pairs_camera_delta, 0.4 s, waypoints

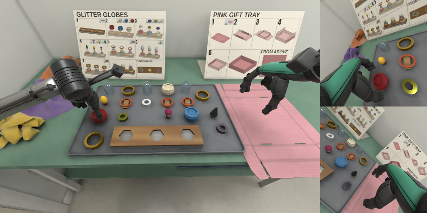R 270 -23 380, 1 68 73, -19 -72 67, 73, tips 15 3 124, 24 91 126, 7 91 125, -10 40 66, -21 39 60. L -228 10 475, -1 68 73, 59 60 -55, 73, tips 15 -3 124, 24 -91 126, 6 -91 125, -10 -40 66, -21 -39 59. Base. Head 0 35. Camera 417, 0 -68 -74

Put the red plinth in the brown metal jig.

R: position x=+0 y=+0 z=+0 grip=-1 thumb thumb_x=+0 thumb_y=+0 thumb_z=+0 index index_x=+0 index_y=+0 index_z=+0 middle middle_x=+0 middle_y=+0 middle_z=+0 ring ring_x=+0 ring_y=+0 ring_z=-1 little little_x=+0 little_y=+0 little_z=-1 | L: position x=+0 y=+20 z=+21 rotation rx=+0.5 ry=+0.0 rz=+0.0 grip=-1 thumb thumb_x=+0 thumb_y=+0 thumb_z=+0 index index_x=+0 index_y=+0 index_z=+0 middle middle_x=+0 middle_y=+0 middle_z=+0 ring ring_x=+0 ring_y=+0 ring_z=-1 little little_x=+0 little_y=+0 little_z=+0 | base forward=+0 left=+0 turn_left=+0.0 | head pan=-0.1 tilt=+0.1
